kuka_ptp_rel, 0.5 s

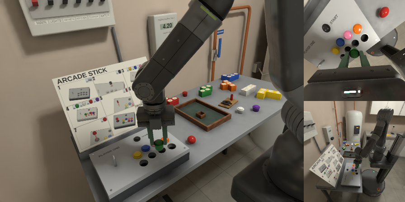R joints -46 31 107 -1 42 83, 372 230 919, 0 -1 -100, -59 -81 0, 32. Torso joints 468. Base. Camera -24 470 1305, 77 -45 -46, -54 -84 -9

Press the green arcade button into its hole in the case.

PTP_REL {A1 -5.45, A2 4.44, A3 -5.61, A4 0.02, A5 1.18, A6 5.43}
GRIP(0.0)
